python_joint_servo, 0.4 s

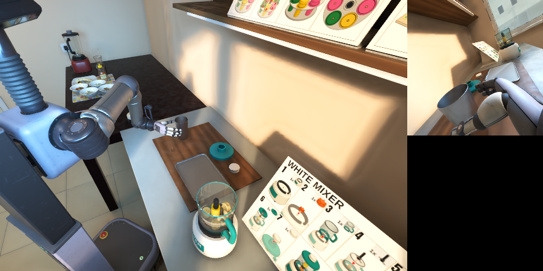R joints 103 -15 17 83 -89 -94 -117, 524 -161 99, 79 -58 -22, -59 -81 0, 81, tips 13 -11 103, 18 90 104, 4 90 105, -11 90 102. Torso joints 756. Base. Camera -191 -677 726, 70 35 -62, 44 -90 -1
arm.servo_j([1.798, -0.264, 0.299, 1.441, -1.553, -1.641, -2.049])
arm.gripper.move(0.081)
arm.move_thumb(0.013, -0.011, 0.103)
arm.move_index(0.018, 0.090, 0.104)
arm.move_middle(0.004, 0.090, 0.105)
arm.move_ring(-0.011, 0.090, 0.102)
torso.move(0.756)
base.move(0.000, 0.000, 0.000)

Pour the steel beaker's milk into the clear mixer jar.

arm.servo_j([1.758, -0.219, 0.265, 1.344, -1.606, -1.605, -2.122])
arm.move_thumb(0.013, -0.010, 0.103)
arm.move_middle(0.003, 0.090, 0.105)
